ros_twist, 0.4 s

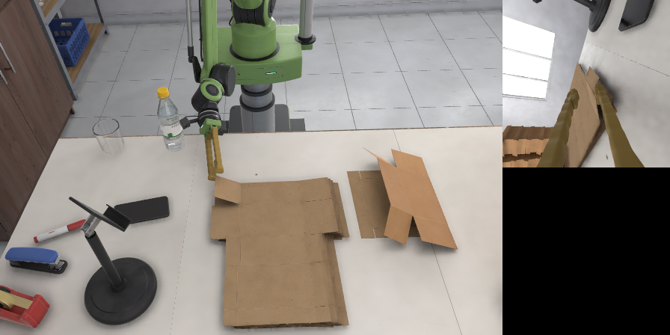R 787 -101 71, 95 14 -27, -17 -49 -85, 30. Camera 1589 49 917, -69 -4 -72, -1 100 -5

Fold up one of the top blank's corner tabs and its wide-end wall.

twist: {linear: {x: 0.039, y: 0.049, z: -0.036}, angular: {x: -0.49, y: -0.27, z: 0.38}}
gripper: {position: 0.030}
